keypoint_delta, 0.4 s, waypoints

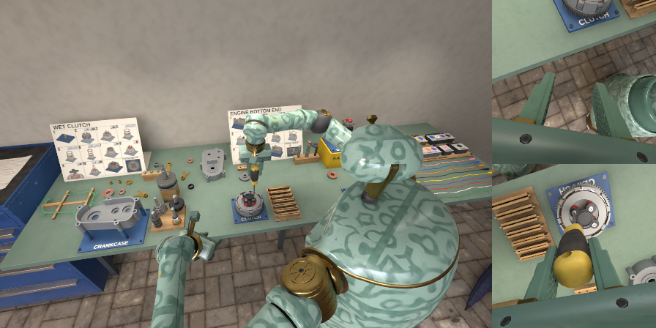R 29 607 633, 0 100 0, -99 0 -11, 32. L -121 690 398, 29 74 60, 90 0 -43, 42. Base. Camera 865, 0 67 75, 100 1 0

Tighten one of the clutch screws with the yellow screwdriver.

R502505500473500462522499539 L500500501 B500500500
